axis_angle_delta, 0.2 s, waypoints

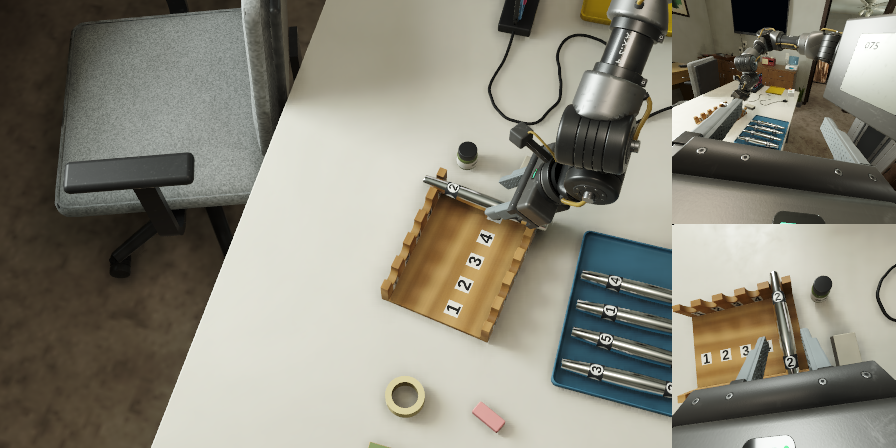R 468 -529 74, 39 -42 -82, -72 -69 0, 45. L 435 50 343, -43 -90 -7, -89 44 -12, 110. Camera 829 55 1365, -8 -44 -89, -93 35 -8

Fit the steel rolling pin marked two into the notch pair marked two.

right position: 1.0 -1.1 -2.2; rotation: 0.60 0.08 0.79 0.3
left position: 0.0 0.0 0.0
